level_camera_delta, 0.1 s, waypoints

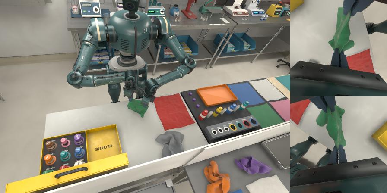R 5 824 633, 7 100 -2, -36 0 -93, 4. L 105 826 592, -5 100 3, 38 -1 92, 3. Base. Camera 961, 10 77 63, 99 -13 0

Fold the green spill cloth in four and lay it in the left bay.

R499500494501484499499 L504500510500483500498 B500501500
